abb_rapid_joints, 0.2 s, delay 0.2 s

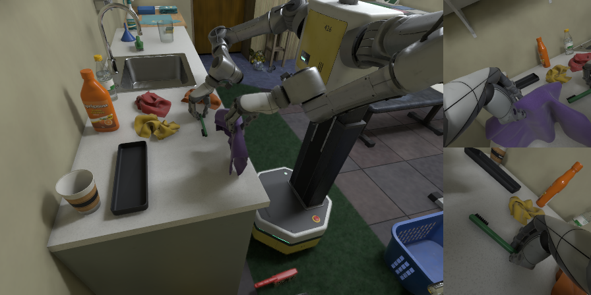R joints 53 47 -77 126 23 -82 88, 563 -96 933, -1 1 -100, 100 9 0, 11, tips 16 34 135, 25 62 135, 6 59 135, -12 56 132. L joints 109 81 -147 144 -17 -50 141, 511 210 1091, 29 -26 -92, -95 6 -31, 19, tips 14 -26 135, 25 -61 136, 6 -61 135, -12 -61 132. Torso joints 791. Base. Camera 727 755 1505, -23 -72 -66, -96 28 3
T_ROB_R: MoveAbsJ [52.6,46.9,-77.2,125.7,22.8,-81.9,88.0], vmax, fine, tool0;
T_ROB_R: g_MoveTo 10.6;
T_ROB_R: Set_thumb [15.8,33.8,134.5];
T_ROB_R: Set_index [25.2,61.9,135.1];
T_ROB_R: Set_middle [6.3,59.4,135.3];
T_ROB_R: Set_ring [-11.8,56.3,131.8];
T_ROB_L: MoveAbsJ [109.3,81.4,-146.8,144.2,-17.1,-50.1,141.0], vmax, fine, tool0;
T_ROB_L: g_MoveTo 18.5;
T_ROB_L: Set_thumb [14.4,-26.1,135.5];
T_ROB_L: Set_index [25.3,-60.6,136.3];
T_ROB_L: Set_middle [6.4,-61.1,135.3];
T_ROB_L: Set_ring [-11.8,-60.7,132.2];
Set_torso [791.2];
Set_base [0.0,0.0,0.0];

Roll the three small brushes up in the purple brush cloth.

T_ROB_R: g_MoveTo 29.0;
T_ROB_R: Set_thumb [14.7,26.4,134.4];
T_ROB_R: Set_index [25.2,72.4,135.0];
T_ROB_R: Set_middle [6.3,73.2,135.3];
T_ROB_R: Set_ring [-11.8,70.8,131.7];
T_ROB_L: MoveAbsJ [109.3,81.4,-146.9,144.2,-17.1,-50.1,141.0], vmax, fine, tool0;
T_ROB_L: g_MoveTo 3.6;
T_ROB_L: Set_thumb [17.3,-46.4,130.6];
T_ROB_L: Set_index [23.3,-50.0,132.5];
T_ROB_L: Set_middle [5.9,-57.8,133.5];
T_ROB_L: Set_ring [-11.7,-57.6,131.0];
Set_base [0.1,0.0,0.0];
